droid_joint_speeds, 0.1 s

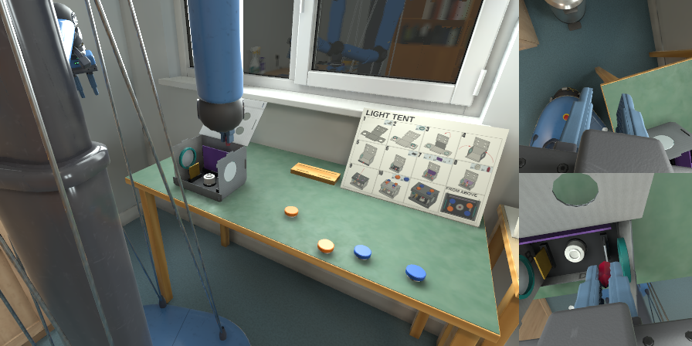R joints -16 1 102 -1 -106 35, 422 -118 186, -3 -2 -100, -32 -95 3, 13. L joints 23 -6 134 0 -110 22, 392 347 319, 28 12 -95, 69 -71 12, 30. Torso joints 797. Base. Camera -435 -394 528, 87 17 -47, 20 -98 2

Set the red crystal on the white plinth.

[-0.50, 0.06, -0.38, -0.01, 0.39, 0.56, 1.00, -0.01, 0.00, 0.00, 0.00, 0.00, 0.00, 0.68, 0.000, 0.000, 0.000, 0.00]
